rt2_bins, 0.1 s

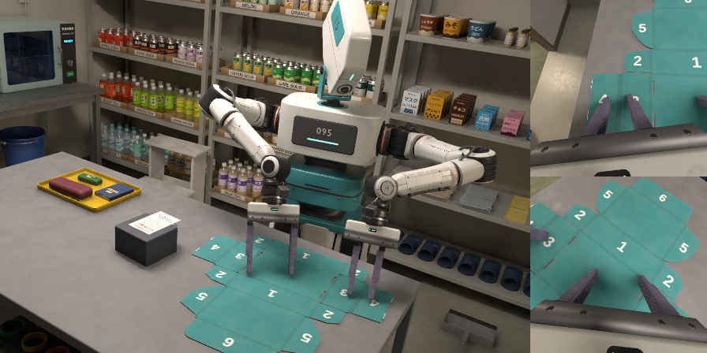R 592 1 19, 41 17 -90, 39 -92 0, 95. L 583 232 19, 45 3 -89, 7 -100 0, 40. Base. Camera 1672 304 718, -89 -28 -37, -34 94 9

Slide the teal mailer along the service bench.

0 128 128 128 128 128 128 66 128 128 128 128 128 128 175 128 128 128
